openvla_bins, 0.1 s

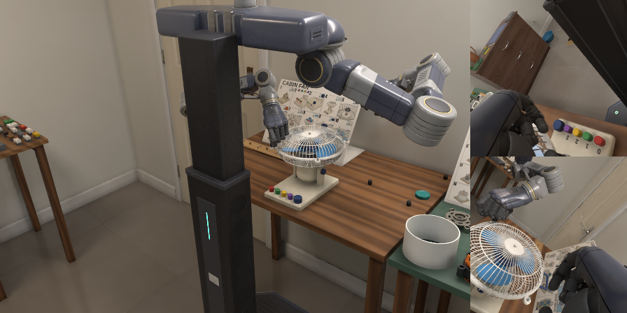R 437 -140 1362, -15 78 61, -69 -52 50, 11, tips 17 29 107, 18 65 108, 6 43 74, -10 40 66, -21 39 59. L 136 -39 1484, 15 91 39, -10 -38 92, 11, tips 17 -29 106, 17 -67 108, 7 -43 74, -10 -40 66, -21 -39 59. Base. Camera 811, -6 -90 -44

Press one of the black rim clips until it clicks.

134 138 130 127 125 124 34 128 128 128 128 128 128 128 128 128 128 128 128 128 128 128 128 119 130 126 122 126 49 128 128 128 128 128 128 128 128 128 128 128 128 128 128 128 128 128 128
